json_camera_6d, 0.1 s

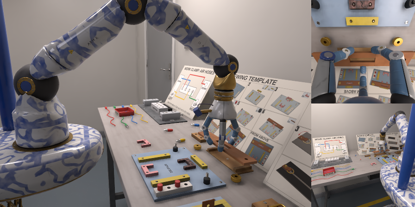R 211 132 742, -1 98 22, 21 -21 96, 54, tips 0 -33 146, 28 14 146, -35 20 147. Base. Camera 360, 0 -97 -22
{"arm": {"position": [0.211, 0.132, 0.742], "rotation": [-0.978, -0.054, 0.199, 0.206, -0.212, 0.955], "gripper": 0.054, "thumb": [0.000, -0.033, 0.146], "index": [0.028, 0.014, 0.146], "middle": [-0.035, 0.020, 0.147]}, "base": [0.000, 0.000, 0.000]}

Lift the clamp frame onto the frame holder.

{"arm": {"position": [0.231, 0.141, 0.751], "rotation": [-0.978, -0.044, 0.202, 0.207, -0.215, 0.954], "gripper": 0.039, "thumb": [0.000, -0.028, 0.144], "index": [0.022, 0.014, 0.145], "middle": [-0.023, 0.013, 0.144]}, "base": [0.000, 0.000, 0.000]}
